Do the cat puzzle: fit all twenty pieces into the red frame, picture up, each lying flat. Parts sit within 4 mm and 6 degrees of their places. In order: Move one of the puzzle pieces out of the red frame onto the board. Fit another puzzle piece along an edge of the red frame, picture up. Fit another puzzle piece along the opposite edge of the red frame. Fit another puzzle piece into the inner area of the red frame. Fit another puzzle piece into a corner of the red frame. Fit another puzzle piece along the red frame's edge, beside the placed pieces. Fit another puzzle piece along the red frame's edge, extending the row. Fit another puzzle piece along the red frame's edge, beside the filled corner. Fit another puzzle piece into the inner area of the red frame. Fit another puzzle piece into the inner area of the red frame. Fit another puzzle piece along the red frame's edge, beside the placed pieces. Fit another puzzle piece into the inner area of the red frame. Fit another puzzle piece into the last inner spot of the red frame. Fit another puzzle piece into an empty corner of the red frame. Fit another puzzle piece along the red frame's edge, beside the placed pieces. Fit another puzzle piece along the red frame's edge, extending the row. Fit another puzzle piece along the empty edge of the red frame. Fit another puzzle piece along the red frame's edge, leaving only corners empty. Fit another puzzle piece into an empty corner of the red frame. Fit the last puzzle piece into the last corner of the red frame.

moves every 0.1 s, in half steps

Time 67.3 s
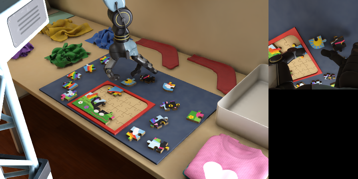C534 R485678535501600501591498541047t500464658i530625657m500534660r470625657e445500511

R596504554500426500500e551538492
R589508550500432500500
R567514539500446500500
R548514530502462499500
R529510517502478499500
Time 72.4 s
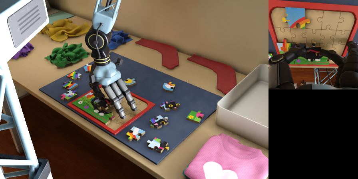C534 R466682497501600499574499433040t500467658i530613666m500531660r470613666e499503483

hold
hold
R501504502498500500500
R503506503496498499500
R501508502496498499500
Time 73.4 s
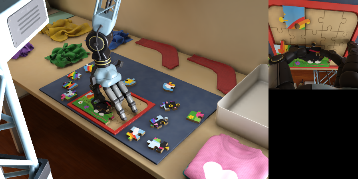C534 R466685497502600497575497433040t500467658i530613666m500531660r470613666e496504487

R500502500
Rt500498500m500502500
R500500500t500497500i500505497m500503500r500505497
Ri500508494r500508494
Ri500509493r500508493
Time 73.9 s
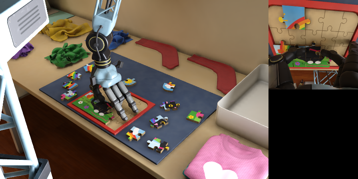C534 R466685497502600497575497433046t500464658i530618662m500534661r470619662e496505487

Rr500505495
Ri500505496
R500494500r500508493
R500486500r500509492
R503476495500496500500r500505496
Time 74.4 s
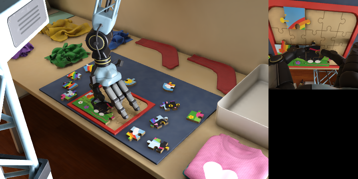C534 R466683497502600498575497434047t500464658i530625657m500534661r470624658e496503486

R507472487500490500500r500503497
R521474474500478500500r500500499
R535480459500464500500r500501499
R551486436500446500500
R562490422500432500500
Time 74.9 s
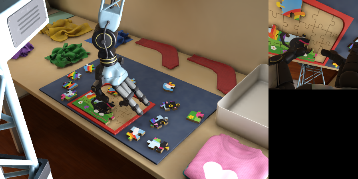C534 R475678487503600499592497461047t500464658i530625657m500534661r470625656e499496482

R571496410500424500500
R572500406500420502500
R575500405500420502500
R575498405500420500500
R575498405500418500500
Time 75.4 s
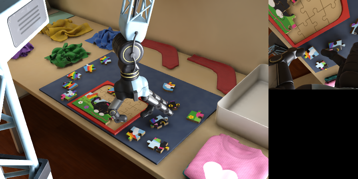C534 R494677463502600501594498533047t500464658i530625657m500534661r470625657e513494467

R574500407500418500500
R570506414498426500500
R562510422498436500500
R545514441500450500500
R532514461500464500500
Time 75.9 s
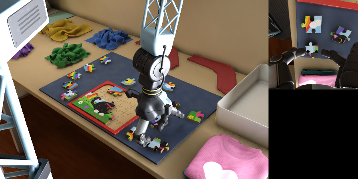C534 R509680443501600502560498580047t500464658i530625657m500534661r470625657e523495453

R518510478500482500500
R506504493500494500500
hold
R500500500
hold
hold
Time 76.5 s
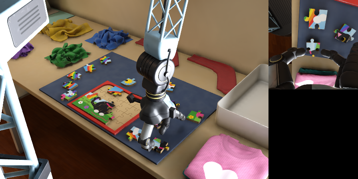C534 R511681441501600502556498583047t500464658i530625657m500534661r470625657e525497450

R500510500
R500520500
R500524500498498500500
R502522500t500501500m500499500
R500516500t500504500m500496500e505516495
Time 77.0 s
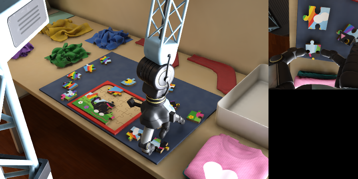C534 R511686441501600501555498583046t500464658i530625657m500534661r470625657e525501452

R500510500e506508493
Rm500495500e503504495
Rt500504500m500495500
Rt500502499m500497499r500498501
Ri500497502r500496504
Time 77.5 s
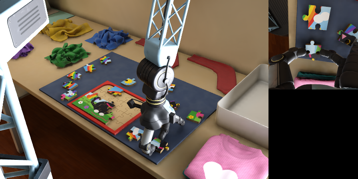C534 R511686441501600501555498583040t500466659i530625657m500530661r470624658e525503451

R500500500i500496503r500494505
R500494500i500496503m500498499r500494505
R498486500i500494505
R498476501500496500500r500496503
R495468505500490500500
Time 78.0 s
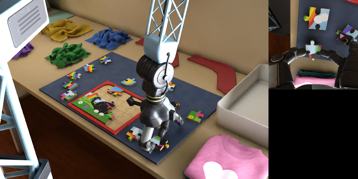C534 R511683442501600502553498584040t500467658i530617663m500531660r470617663e525500451

R488468514500474500500
R482472522500458500500
R471482534500438500500
R467488541500424500500
R462494546500412500500
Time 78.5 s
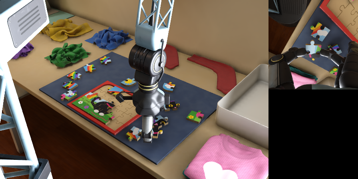C534 R505678448501600502513498599040t500467658i530616664m500531660r470616664e517494462

R460498548500408500500
R457500549498406500500
R459500552498408500500
R459500552500408500500
R459500550500406500500
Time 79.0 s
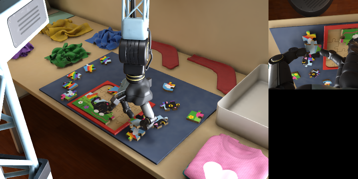C534 R494677462498600502428497570040t500467658i530616664m500531660r470616664e497495484

R459500550500406500500
R459500550498408500500
R459500550498408500500
R461500550500406500500
R459500550500406500500
